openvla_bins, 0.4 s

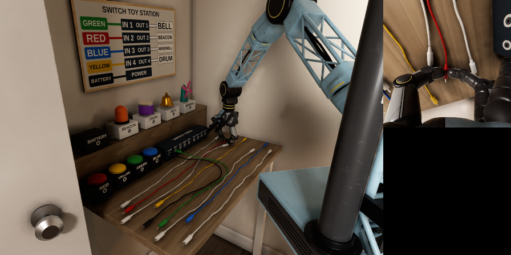R 176 71 1285, -4 92 40, -53 -36 77, 4, tips 0 -16 158, 30 120 161, 0 11 160, -30 118 163. Base. Camera 528, 0 -94 -35

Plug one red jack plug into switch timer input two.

128 125 127 128 128 128 0 128 130 127 128 120 133 128 126 128 128 120 133 128 128 128
